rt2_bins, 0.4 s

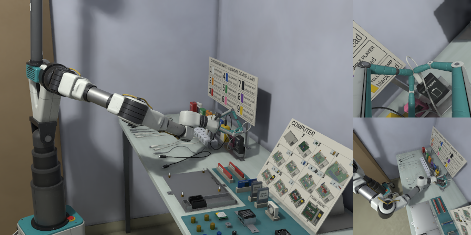R 769 -626 139, 86 -46 -19, -30 -16 -94, 3, tips 0 -4 165, 10 4 167, -8 3 167. Base. Camera -619 -1906 796, 57 76 -31, 80 -60 1

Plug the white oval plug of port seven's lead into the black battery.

0 128 121 128 128 128 128 255 128 128 128 128 128 128 128 128 128 128 128 128
